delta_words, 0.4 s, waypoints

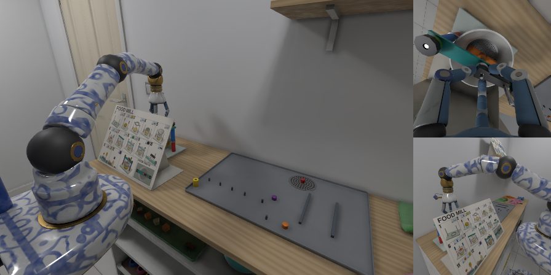R -258 321 1045, 0 100 0, 84 0 -55, 28, tips 0 -21 146, 20 11 146, -19 11 147. Base. Camera 504, 0 38 92, 100 0 0

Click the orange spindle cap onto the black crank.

R right 0 open 11t500494500i505503500m495503500 B500500500
